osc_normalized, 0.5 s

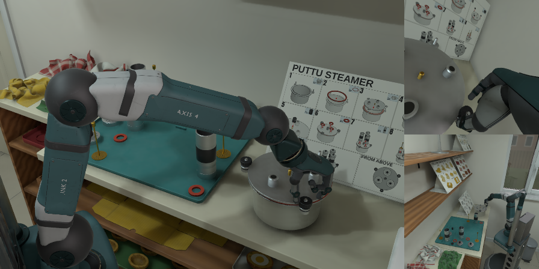R 577 -145 136, -1 0 -100, 96 -29 0, 25, tips 13 17 125, 15 71 126, 7 43 74. Base. Camera 60 -690 781, 35 75 -56, 90 -43 -2

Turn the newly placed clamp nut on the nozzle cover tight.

[-0.150, 0.085, 0.004, 0.001, -0.004, 0.011, 0.62, -0.007, -0.003, -0.004, 0.000, 0.000, 0.000, 0.000, 0.000, 0.000, 0.000, 0.000, 0.000]
